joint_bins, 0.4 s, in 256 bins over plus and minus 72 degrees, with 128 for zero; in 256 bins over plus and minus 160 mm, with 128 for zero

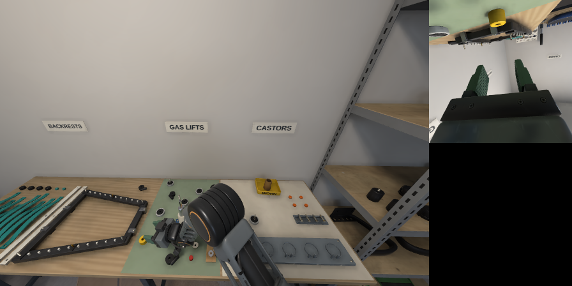R joints -45 43 115 142 50 14, 385 451 111, 23 90 -37, -97 25 0, 52. Torso joints 512. Base. Camera 31 169 766, 87 2 -49, 2 -100 0

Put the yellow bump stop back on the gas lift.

122 145 107 131 124 130 142 128 128 128 128
